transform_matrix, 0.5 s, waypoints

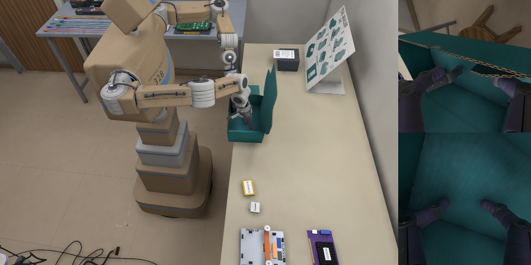R 484 -51 818, 17 9 -98, -49 87 0, 44, tips 0 -30 145, 0 30 145. L 415 30 869, 19 -53 -83, -3 84 -54, 58, tips 0 38 146, 0 -37 147. Base. Camera 471 -892 1822, -17 61 -78, 98 16 -9
right matrix: -0.852 -0.494 0.173 0.484 -0.485 0.869 0.095 -0.051 -0.197 -0.003 -0.980 0.818; gripper: 0.044; thumb: 0.000 -0.030 0.145; index: 0.000 0.030 0.145
left matrix: -0.981 -0.031 0.193 0.415 -0.130 0.840 -0.527 0.030 -0.146 -0.542 -0.828 0.869; gripper: 0.058; thumb: 0.000 0.038 0.146; index: 0.000 -0.037 0.147
base: 0.000 0.000 0.000

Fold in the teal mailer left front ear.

right matrix: -0.853 -0.495 0.166 0.483 -0.485 0.869 0.099 -0.052 -0.193 0.004 -0.981 0.803; gripper: 0.029; thumb: 0.000 -0.026 0.145; index: 0.000 0.022 0.145
left matrix: -0.987 -0.031 0.161 0.405 -0.112 0.844 -0.525 0.025 -0.119 -0.536 -0.836 0.871; gripper: 0.057; thumb: 0.000 0.036 0.146
